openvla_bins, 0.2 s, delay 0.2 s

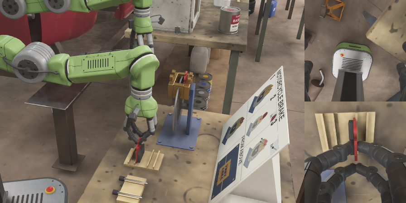R -35 110 1075, -3 86 51, -97 -15 20, 0, tips 19 -6 146, 18 8 146, -18 6 146, -18 -4 146. L -43 -189 1358, -3 86 52, 33 50 -80, 126, tips 18 74 147, 18 -74 147, -18 -74 147, -18 74 147. Base. Camera 1520, 3 -86 -51

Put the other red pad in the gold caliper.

132 111 119 129 128 128 0 128 128 128 128 128 128 128 128 128 128 128 128 128 128 128 128 128 128 255 128 128 128 128 128 128 128 128 128 128 128 128 128 128 128
